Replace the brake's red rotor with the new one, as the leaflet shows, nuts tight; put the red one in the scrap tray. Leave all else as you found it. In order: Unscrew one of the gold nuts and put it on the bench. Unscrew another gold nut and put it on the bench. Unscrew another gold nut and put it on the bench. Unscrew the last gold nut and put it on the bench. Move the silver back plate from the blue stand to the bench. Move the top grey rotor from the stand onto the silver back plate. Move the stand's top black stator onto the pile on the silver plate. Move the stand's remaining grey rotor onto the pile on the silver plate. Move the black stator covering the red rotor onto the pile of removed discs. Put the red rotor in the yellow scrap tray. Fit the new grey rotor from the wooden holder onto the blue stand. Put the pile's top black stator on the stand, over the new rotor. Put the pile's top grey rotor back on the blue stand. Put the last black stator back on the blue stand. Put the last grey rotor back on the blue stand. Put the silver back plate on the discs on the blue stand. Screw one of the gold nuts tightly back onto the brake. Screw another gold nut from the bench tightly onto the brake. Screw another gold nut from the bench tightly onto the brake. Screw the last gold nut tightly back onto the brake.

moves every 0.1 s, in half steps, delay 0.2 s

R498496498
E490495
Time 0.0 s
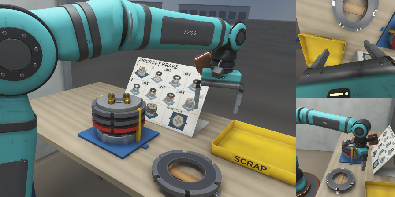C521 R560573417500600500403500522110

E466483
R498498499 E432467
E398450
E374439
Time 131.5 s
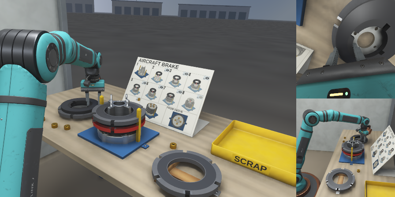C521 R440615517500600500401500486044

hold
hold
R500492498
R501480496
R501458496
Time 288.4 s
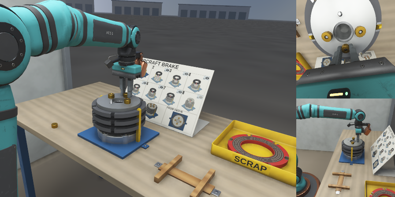C521 R484581466500600500422500562023

R501498498500636500500
R501498498500636500500
R502498498500636500500
R502498498500632500500
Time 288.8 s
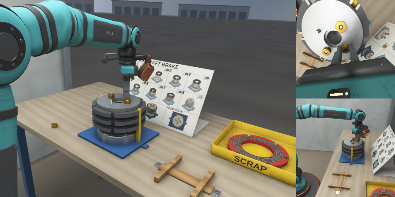C521 R484581466500600500482500598023

R501498497500598500500
R501498497500552500510
R500498497500482500508
R500498497500422500500
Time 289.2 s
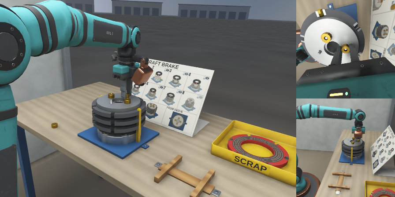C521 R484581466500600500564500577023

R499498499500382500500
R499498498500368500500
R499498498500364500500
R500496498500364500500
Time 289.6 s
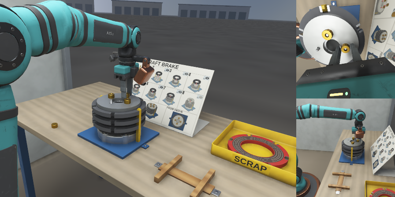C521 R485582466500600500538500592031

R498496498502364500500
R498496498502364500500
R499498497501364498500
R498498499501364498500
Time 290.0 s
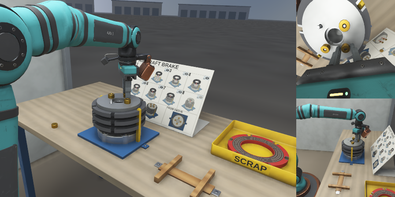C521 R485582466500600499459500591031

R499498499500366500500
R499498498500366500500
R501498497500364500500
R500498498500364500500
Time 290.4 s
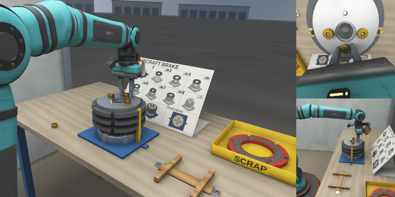C521 R484582466501600500409501542031

R500496498500364500500
R498498499500364500500
R498498499499364502500
R498498499499364502500
